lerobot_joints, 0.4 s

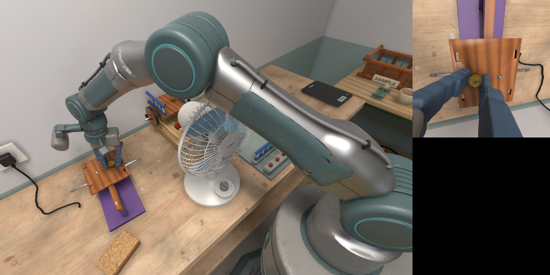R joints -17 54 70 8 50 44, 706 233 103, 8 13 -99, 52 84 15, 23. Torso joints 273. Base. Camera 135 322 658, 49 -52 -70, -75 -66 -4
{"j1.pos": -17.0, "j2.pos": 54.4, "j3.pos": 69.7, "j4.pos": 7.7, "j5.pos": 49.7, "j6.pos": 44.1, "grip.pos": 25, "t1.pos": 273.1, "forward.pos": 0.0, "left.pos": 0.0, "turn_left.pos": 0.0}

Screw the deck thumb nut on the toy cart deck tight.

{"j1.pos": -17.4, "j2.pos": 54.0, "j3.pos": 70.5, "j4.pos": 5.6, "j5.pos": 48.0, "j6.pos": 59.0, "grip.pos": 0, "t1.pos": 273.1, "forward.pos": 0.0, "left.pos": 0.0, "turn_left.pos": 0.0}
